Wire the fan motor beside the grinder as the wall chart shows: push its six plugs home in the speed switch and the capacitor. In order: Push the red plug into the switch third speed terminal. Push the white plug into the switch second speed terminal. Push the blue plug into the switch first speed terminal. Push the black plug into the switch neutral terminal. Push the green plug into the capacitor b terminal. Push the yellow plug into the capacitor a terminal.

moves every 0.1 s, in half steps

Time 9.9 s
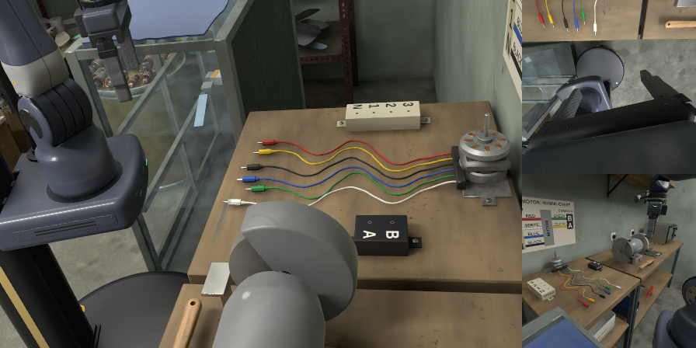C535 R430588447499600500510500400110e364525499

R500500500500500500460
R508504510501502504460
R519512523501502508460
R531522538500504513460
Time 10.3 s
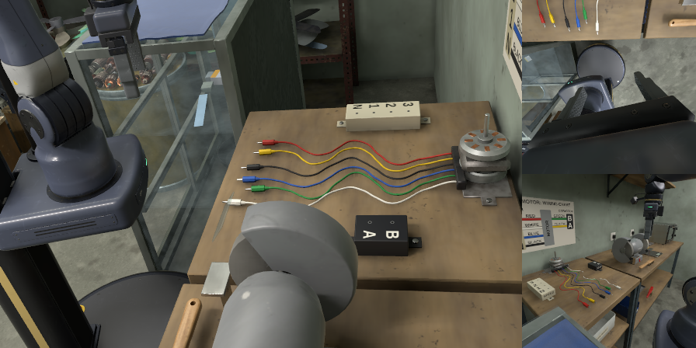C535 R432589450496600501509501400090e365525498

R538528552501506519460
R546532562502506523460
R553536570502506523460
R556538571501508525465
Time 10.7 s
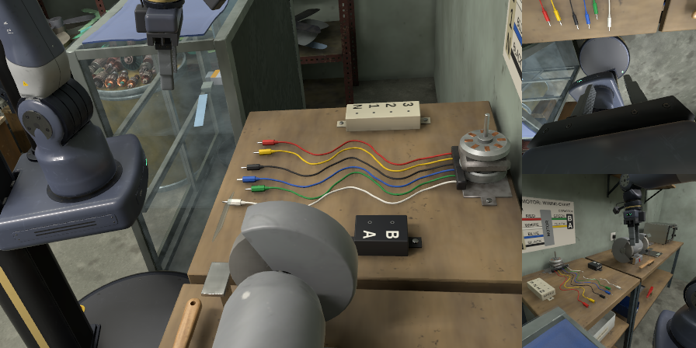C535 R444597465478598501503502400050e375524491

R557540573501508527500
R554542572503508525500
R555544574503508525500
R553546570503508525500
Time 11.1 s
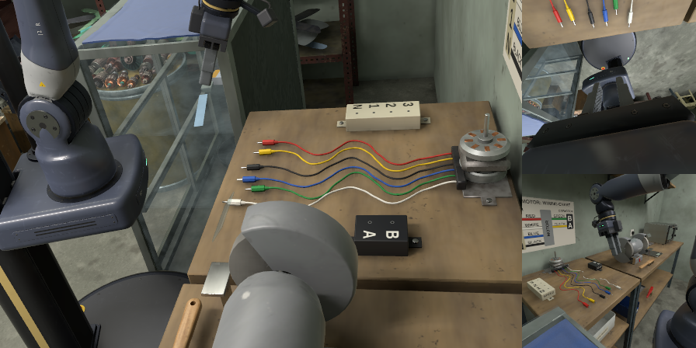C535 R456606481459591503497502400028e397526488

R553550568503508525500
R552554566503510525500
R549560563503510525500
R545566558503508526500
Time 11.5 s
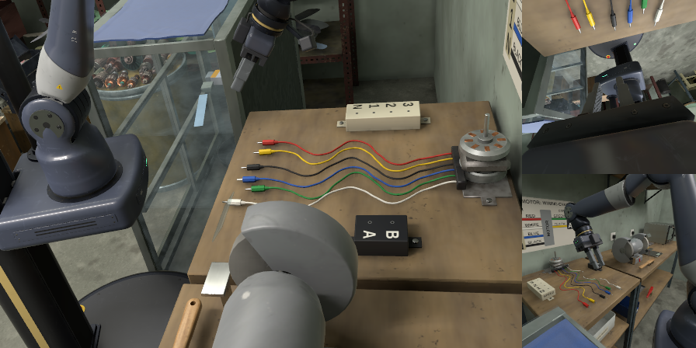C535 R467619495442581508490502401028e420535490

R541570553503508526500
R536576546501508525500
R528580536500508523500
R520578525503506520500
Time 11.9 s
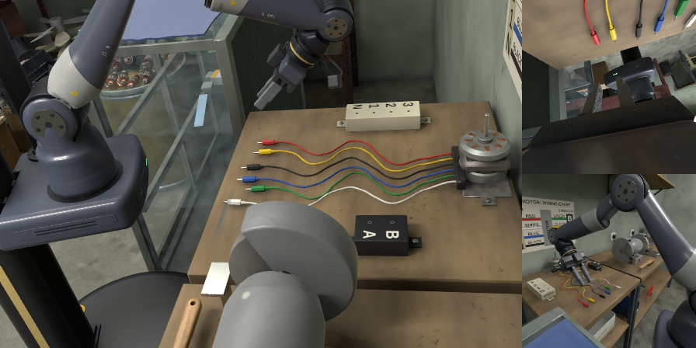C535 R475636505428569512484500401028e441552494

R510568511503506514500
R503552503501504508500
R498538501
R498522501
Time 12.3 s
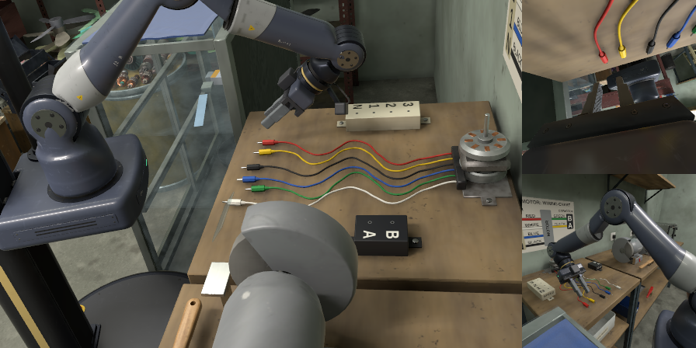C535 R476647506424564514482500402028e450562494

R498510501
R499502498
hold
hold
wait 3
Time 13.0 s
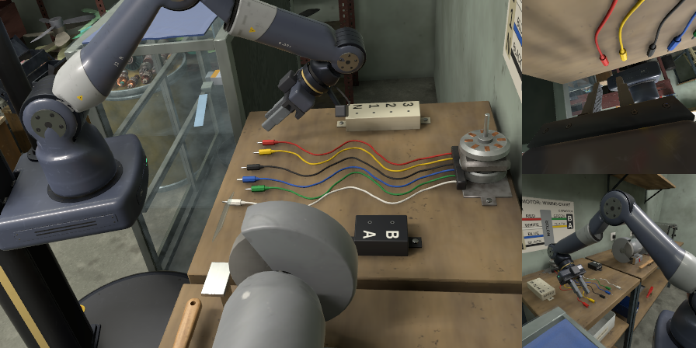C535 R476647506425564514482500402028e450562494

hold
R497498499
hold
R497498499
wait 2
R494516500
R491532499
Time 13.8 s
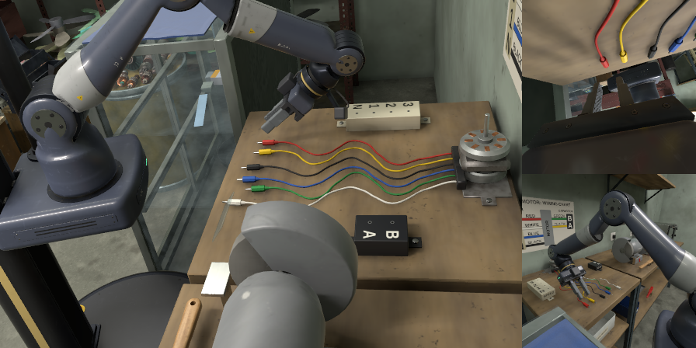C535 R475650506425564514482500402028e450562494

R493542498500498500500
R495540498
R496534500
R497524499500500500500
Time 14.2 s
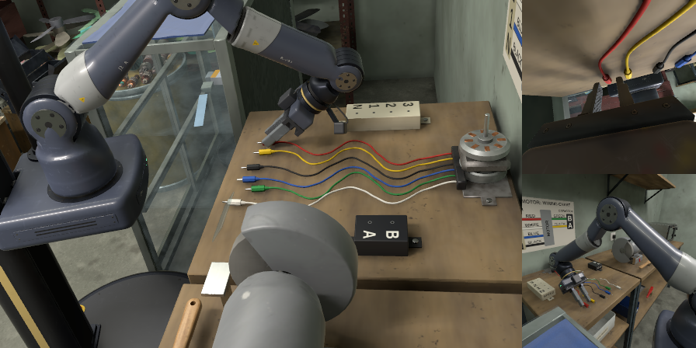C535 R475658505424564513483500401028e453566495

R500514500
R500506500
hold
R497500499500500500472
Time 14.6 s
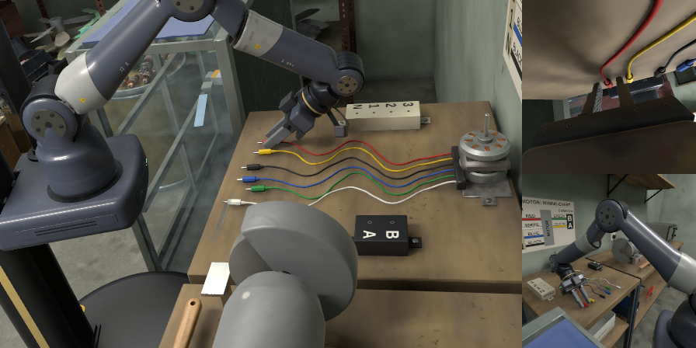C535 R475659505424564513483500401027e454568495

hold
hold
hold
hold
hold
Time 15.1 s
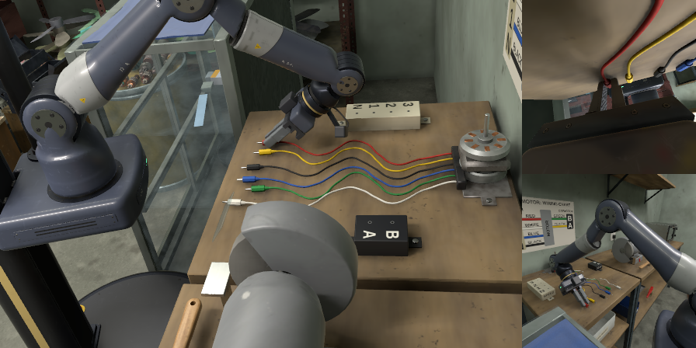C535 R475659505424564513483500401011e454568495

R502478499499500496500
R506456500499500492500
R515438499497500480500
R523432500495500470500
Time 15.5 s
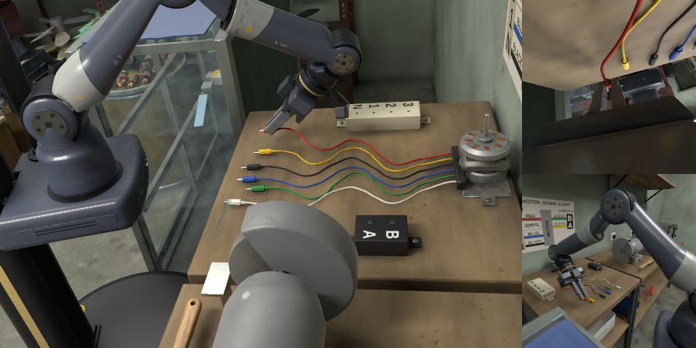C535 R478649505432572512483500401011e449561495

R534434500493500464500
R545444501493500464500
R554456502495500463500
R558466502495500463500
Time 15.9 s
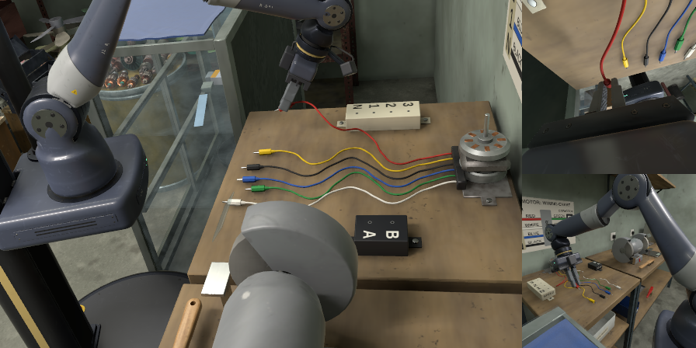C535 R486639506451587508483500401011e440550496

R563478503495500463500
R564486500493500464500
R564490500493500464500
R563492503494500462500
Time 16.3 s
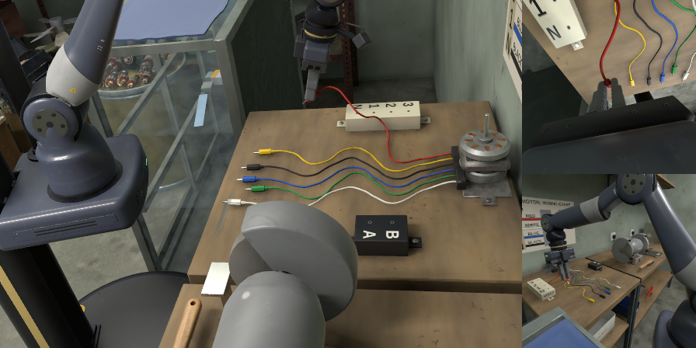C535 R503636506479598503483499401011e437547497

R563492503494500462500
R562492501495500463500
R562494501495500463500
R560496501495500463500
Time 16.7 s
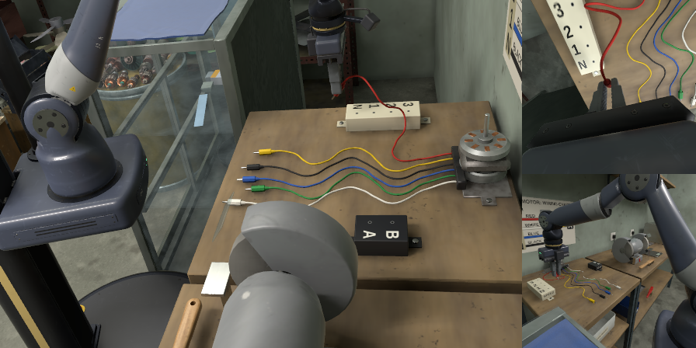C535 R515635506503600499483500401011e434545498

R560494501494500462500
R560494501493502462500
R560496501493502462500
R560496501495500463500
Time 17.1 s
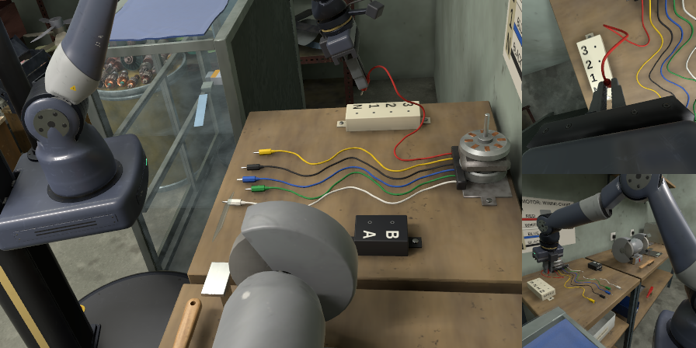C535 R529634507531595494482500402011e433545499

R560496501495500463500
R560498501494500462500
R558506502493500462500
R556516501494500466500
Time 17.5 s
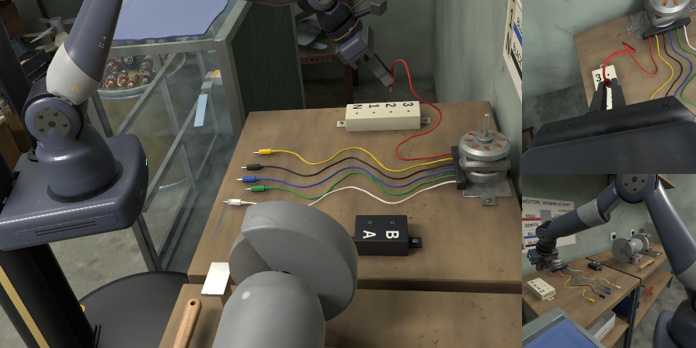C535 R543634507555583490482500402011e435547501

R548530502497500480500
R536538500499500492500
R521538499
R508526497
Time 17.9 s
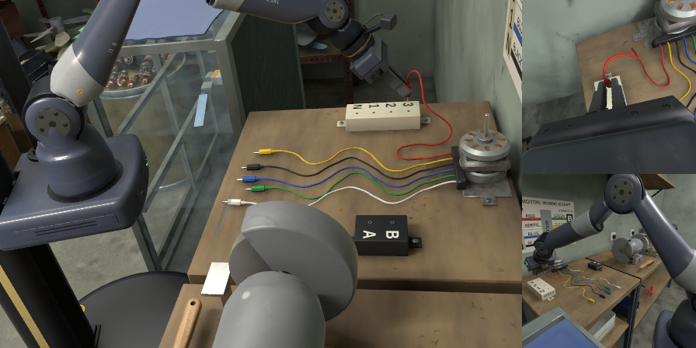C535 R551642508563577489482500402011e442553502

R501514497
hold
R497502499
R497500499
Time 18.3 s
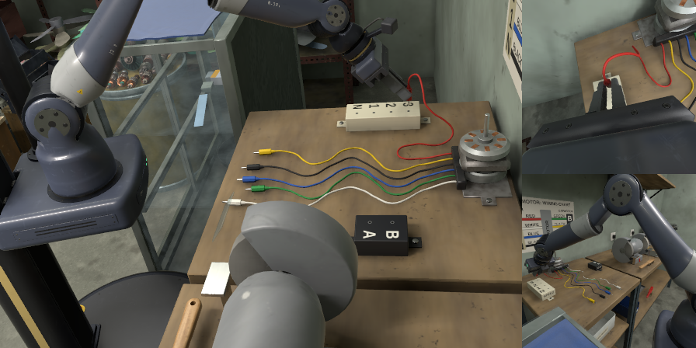C535 R551644507563577489482500402011e443554502

hold
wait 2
R497500499
R497504497
R497508497
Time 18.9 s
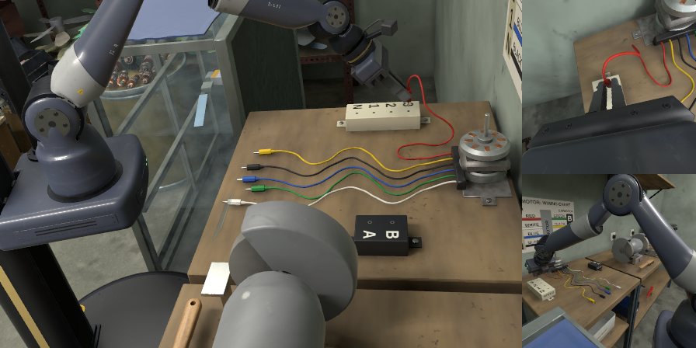C535 R551645507563577489482500402011e443555502

R499508496
R499508498
R497508499
R497508499
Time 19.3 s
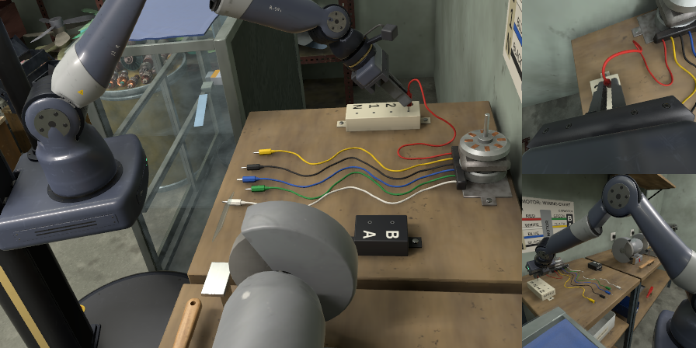C535 R551647507563577489482500402011e444555502

R497508499
R497508499
R499510498
R499512498501500502500
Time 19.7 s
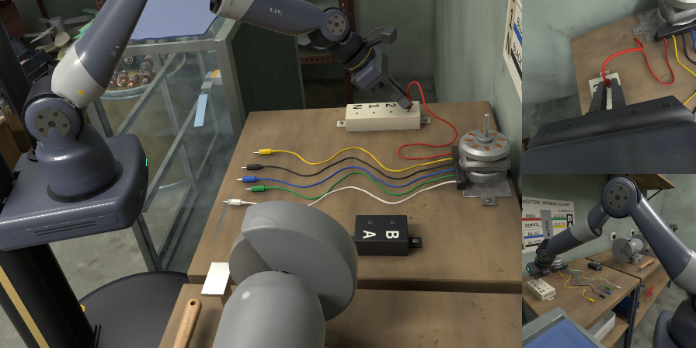C535 R551649507563577489482500402011e444556502

R499514498
R497512499501500502500
R497516499
R497520499
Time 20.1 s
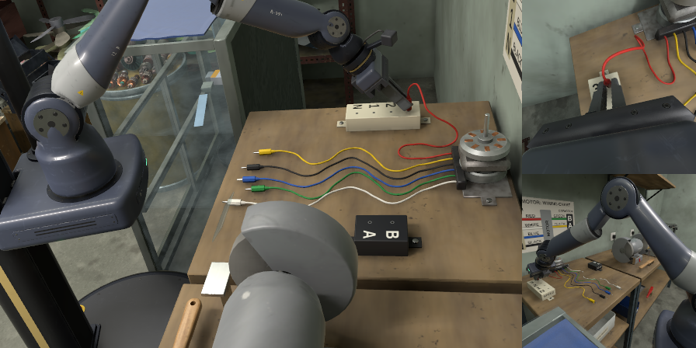C535 R551650507563577489482500402011e445557502

R497522499501500504500
R497526499
R497524499500500506500
R497524499
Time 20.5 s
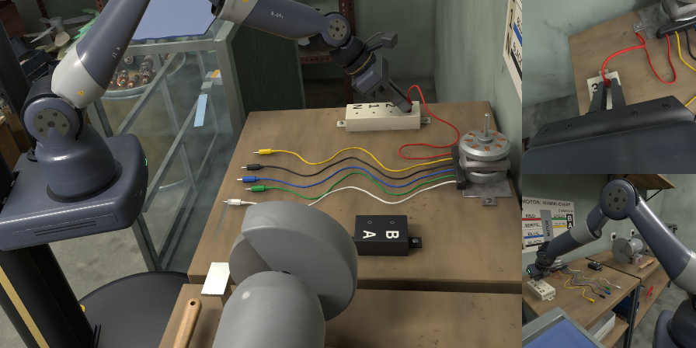C535 R551651507563577489483500402011e446557502

hold
hold
R497510499501500502500
R497498499
R499496498501500502500
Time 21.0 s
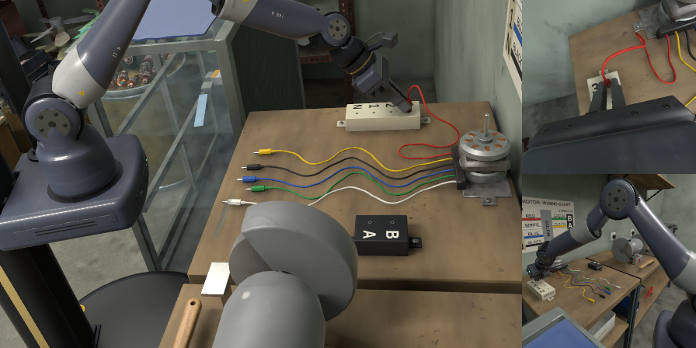C535 R551651507563577489483500402011e445557502

hold
hold
R497496499499500498517
hold
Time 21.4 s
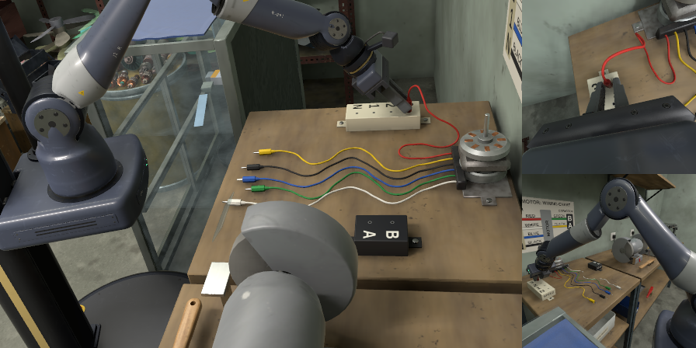C535 R551650507563577489483500402022e445557502

hold
hold
R489488500
R473470501
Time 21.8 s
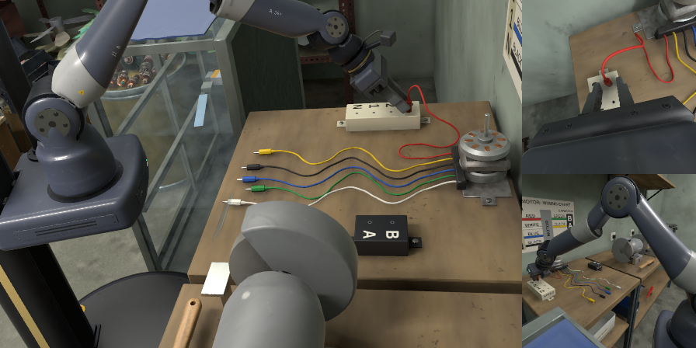C535 R550650507563577489483500402028e444556502

R454458498502502506500
R440456488504502518500
R432466476505500526500
R426480467505500532500
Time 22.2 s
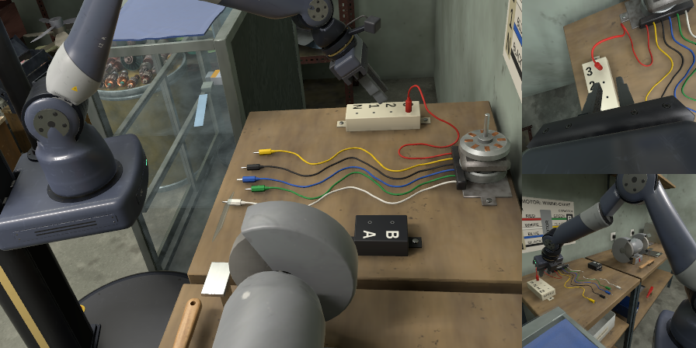C535 R538641505554583491482501402028e436547500

R427490463507502538500
R427498459509502537500
R428502456509500537500
R430502455507500538500
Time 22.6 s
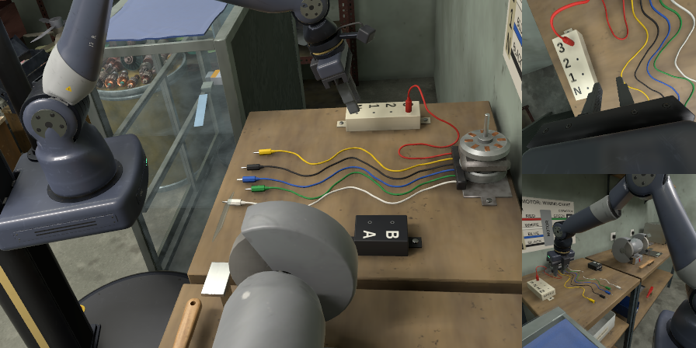C535 R521640495527596496481502402028e431543494

R430502455508502540500
R428502456508502540500
R428502456507502538500
R428502454507502538500
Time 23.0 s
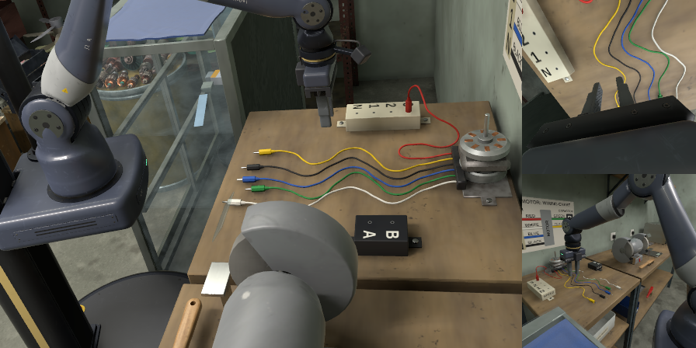C535 R506640486499600502479502402028e431542489

R430502453507500538500
R432502455507500538500
R430502455507502538500
R430502455507502538500
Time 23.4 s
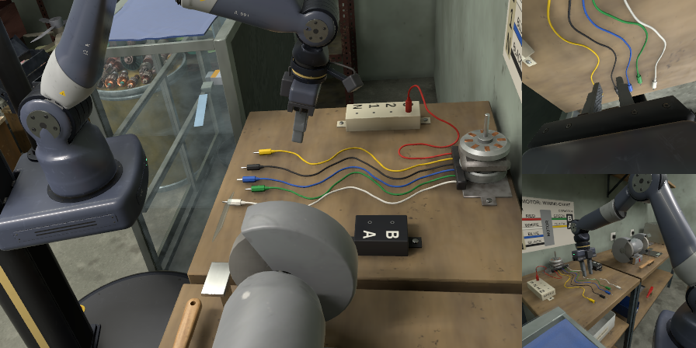C535 R493641478475597508478502403028e433544483

R430502455507500538500
R432502455507500538500
R432502455507502538500
R433504456507502538500
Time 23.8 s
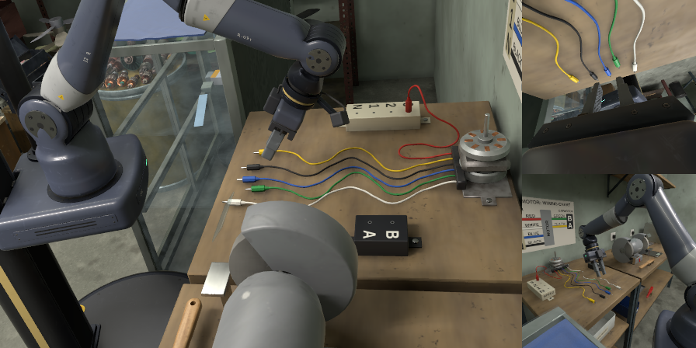C535 R476641467447583515476502403028e436548477

R431506457507500538500
R433510456505500537500
R438518459505500530500
R446530464504500522500
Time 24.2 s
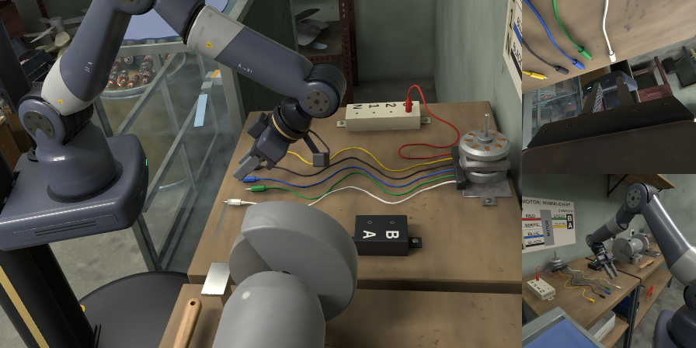C535 R462645458428567519475500403028e440553470

R461534476503500514500
R481532488
R492522496
R497512499
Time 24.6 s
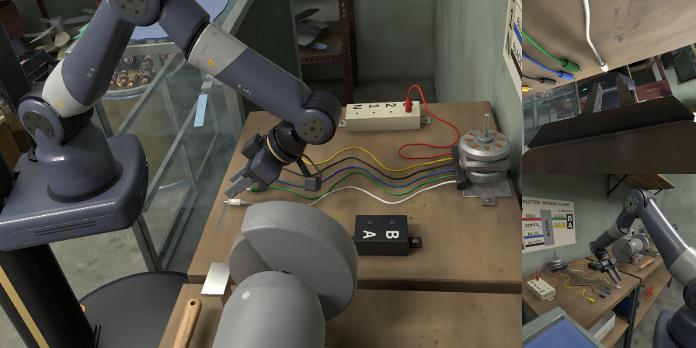C535 R458651456426564519475500403028e442557467

R498504501
hold
hold
hold
R498512501
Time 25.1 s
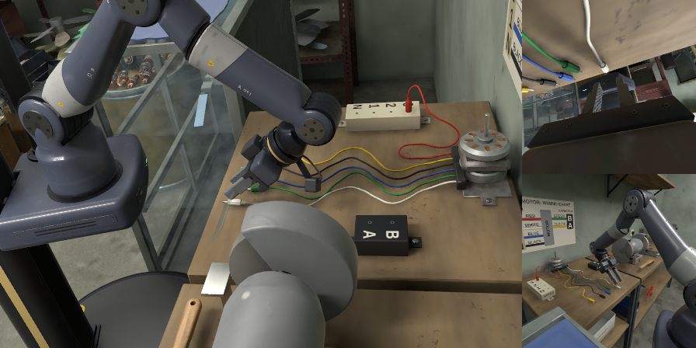C535 R458651456426564519475500403028e442557467

R499524503
R499528503
R499524503499500498500
R498520501
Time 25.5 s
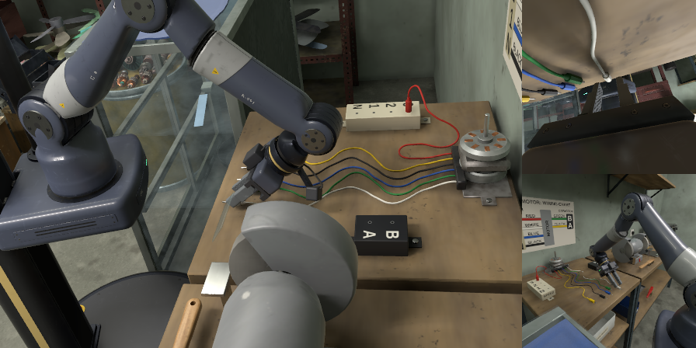C535 R458656456426564519475500403028e444560466

R498516501
R498510501
R498504501
hold
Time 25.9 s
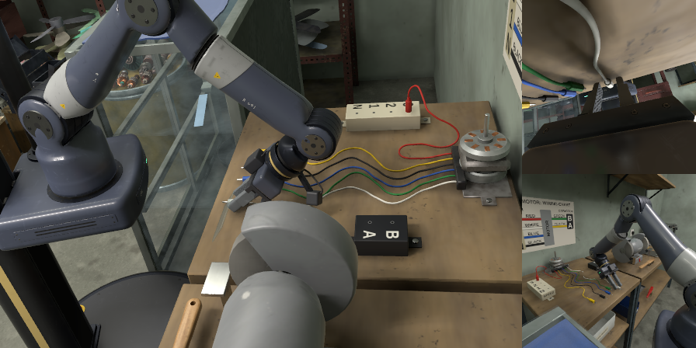C535 R458659456426565519475500403028e445561466

R497500499500500500471
hold
hold
hold
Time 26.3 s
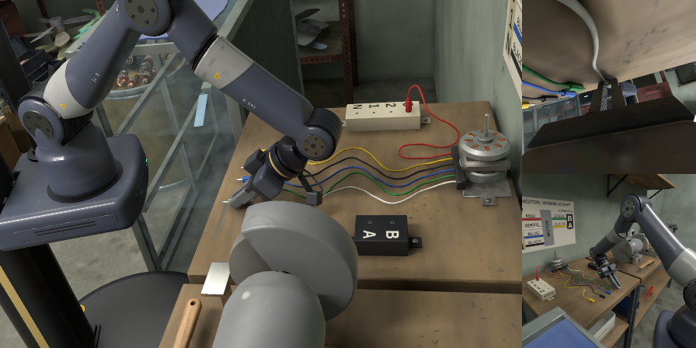C535 R458659456426565519475500403011e445561466

hold
hold
hold
hold
R503480501
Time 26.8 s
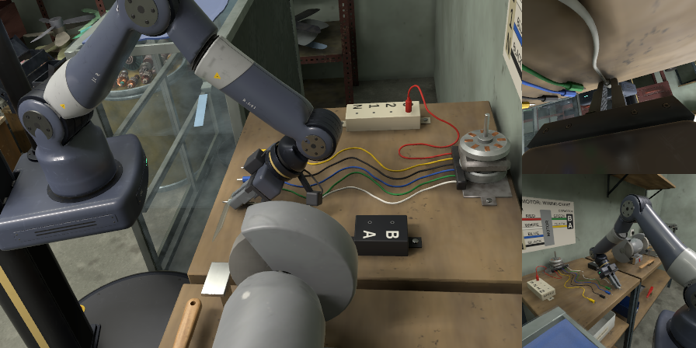C535 R458659456426564519475500403011e445561466

R507458506499500496500
R515438512496500484500
R525430516494500472500
R536432523495498468500
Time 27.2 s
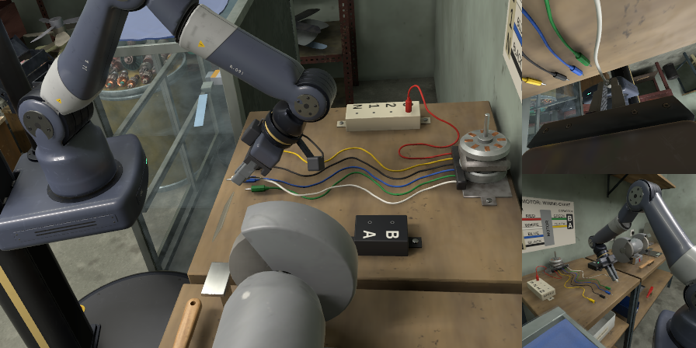C535 R462647458434573517475500403011e438552470

R548442531494498466500
R558458536494498466500
R563472539493500464500
R564484540491500465500
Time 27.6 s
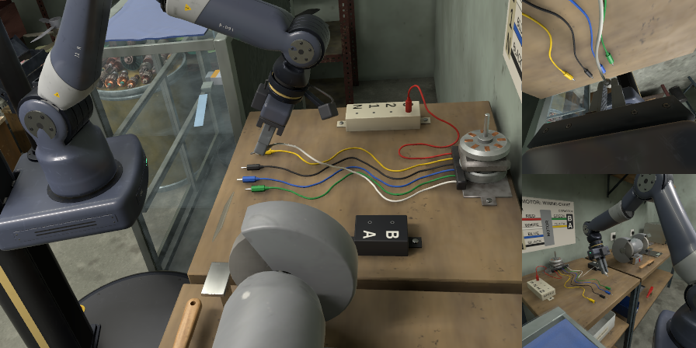C535 R474638466455588512477501403011e430543477

R565490542492498467500
R566492542493498464500
R564492540493500464500
R562492541493500464500
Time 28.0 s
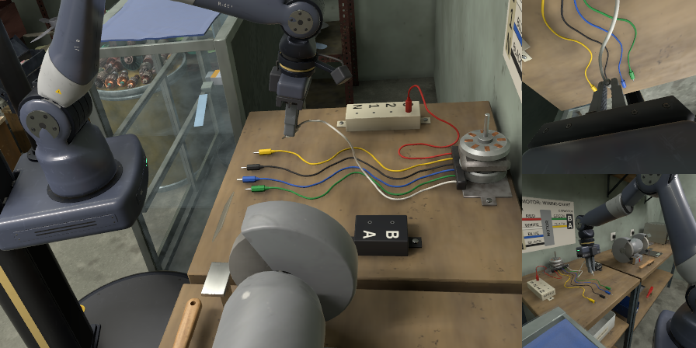C535 R491636476482598505478501402011e427540483

R565492542493498464500
R564494540493498464500
R562494541493498464500
R562494541493498464500
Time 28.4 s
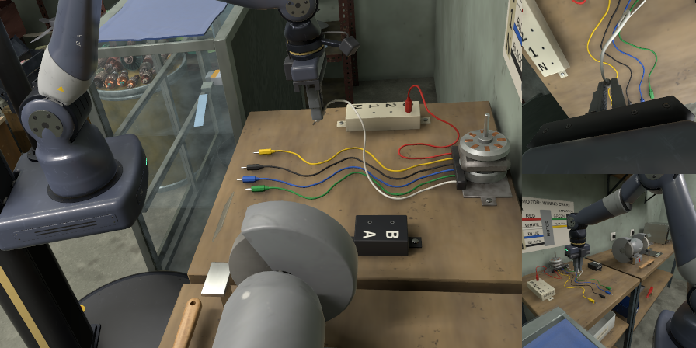C535 R505635485508600499480501402011e425538488

R562494541493498464500
R562496541494498466500
R562496541494500466500
R561496539493500464500
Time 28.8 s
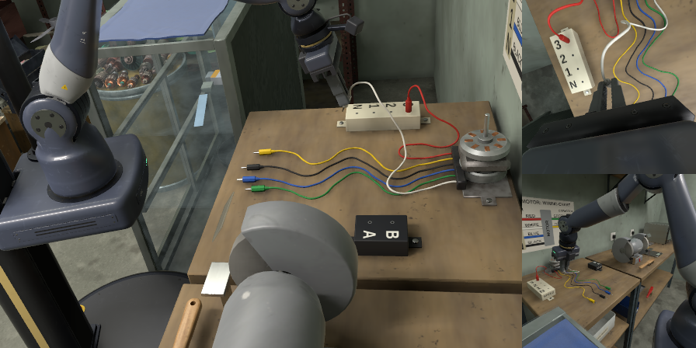C535 R519634494533594494481500402011e425538493

R559496540493498464500
R560498542493498464500
R561500539491498465500
R561510537493498469500
